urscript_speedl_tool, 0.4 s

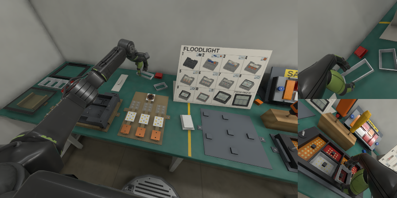R 743 453 84, 8 100 -1, 21 0 98, 46, tips 13 17 124, 23 77 126, 7 78 124, -10 43 56, -22 42 51. L -44 434 626, 0 100 -1, -49 -1 -87, 39, tips 15 -20 125, 24 -74 125, 7 -74 125, -10 -43 56, -22 -42 51. Base. Head 12 48. Camera 507, 0 74 67, 100 0 0

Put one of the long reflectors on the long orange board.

speedl(in_tool([0.000, 0.005, 0.002, -0.05, -0.03, 0.07]), a=5) # right
rq_move(173) # right
set_thumb([0.004, 0.001, 0.002]) # right
set_index([0.000, 0.000, 0.000]) # right
set_middle([0.000, 0.000, 0.000]) # right
set_ring([0.000, 0.000, 0.000]) # right
set_little([0.000, 0.000, 0.000]) # right
speedl(in_tool([0.000, 0.000, 0.000, 0.00, 0.00, 0.00]), a=5) # left
rq_move(191) # left
set_thumb([0.000, 0.000, 0.000]) # left
set_index([0.000, 0.000, 0.000]) # left
set_middle([0.000, 0.000, 0.000]) # left
set_ring([0.000, 0.000, 0.000]) # left
set_little([0.000, 0.000, 0.000]) # left
set_base([0.000, 0.000, 0.000])
set_head([0.00, 0.00])
